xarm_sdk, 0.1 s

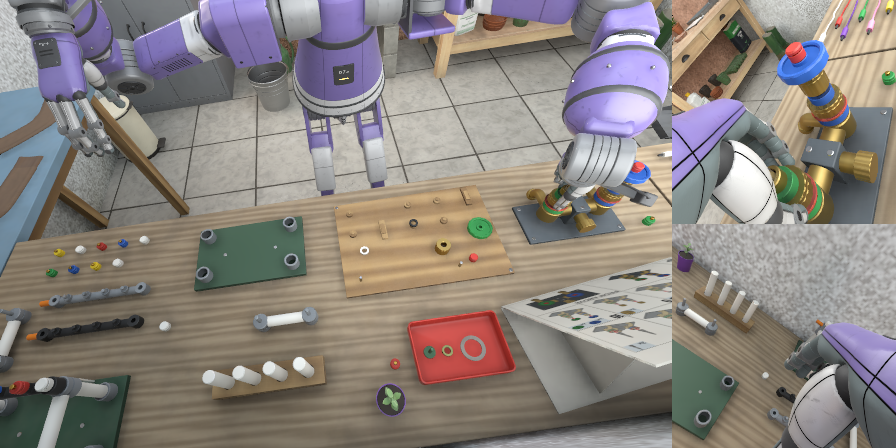R 295 -437 317, 0 0 -100, 100 0 0, 96, tips 15 -12 123, 21 106 124, 4 106 125, -13 107 122. L 459 387 93, 0 0 -100, 71 -71 0, 36, tips 16 -22 124, 23 -73 126, 6 -74 125, -10 -40 64. Base. Camera 791 -78 663, -53 -1 -85, 14 99 -9
right.set_servo_cartesian([295.2, -437.2, 316.7, -179.9, -0.2, 90.0])
right.set_gripper_position(850)
right.move_thumb(14.9, -12.0, 123.1)
right.move_index(21.1, 105.6, 124.2)
right.move_middle(3.9, 106.3, 125.3)
right.move_ring(-12.6, 106.7, 121.6)
left.set_servo_cartesian([458.8, 387.3, 93.2, -179.8, 0.0, 44.8])
left.set_gripper_position(317)
left.move_thumb(15.8, -22.4, 124.4)
left.move_index(23.3, -72.6, 125.6)
left.move_middle(6.3, -73.7, 125.2)
left.move_ring(-9.8, -40.4, 64.0)
base.move(0.0, 0.0, 0.0)

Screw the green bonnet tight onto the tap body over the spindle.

right.set_servo_cartesian([295.1, -437.3, 316.7, -179.9, -0.2, 90.0])
left.set_servo_cartesian([458.4, 387.1, 93.1, -179.8, 0.0, 19.7])
left.set_gripper_position(184)
left.move_thumb(15.7, -37.0, 120.5)
left.move_index(22.5, -63.6, 123.6)
left.move_middle(6.3, -64.8, 122.7)
left.move_ring(-9.8, -40.4, 61.1)
base.move(0.0, 0.2, 0.0)
